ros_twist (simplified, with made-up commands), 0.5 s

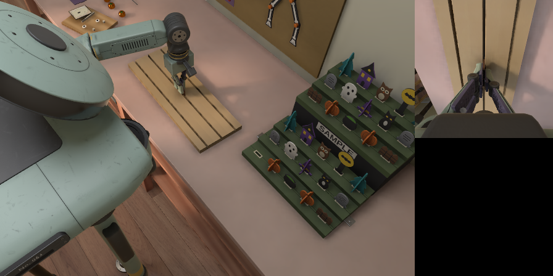R 574 234 855, -1 0 -100, 100 -10 -1, 2. Base. Camera 73 -475 1800, 37 42 -83, 75 -66 1

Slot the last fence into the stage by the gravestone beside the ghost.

twist: {linear: {x: 0.006, y: -0.093, z: 0.098}, angular: {x: 0.00, y: 0.00, z: 0.02}}
gripper: {position: 0.001}
cmd_vel: {linear: {x: 0.000, y: 0.000}, angular: {z: 0.000}}
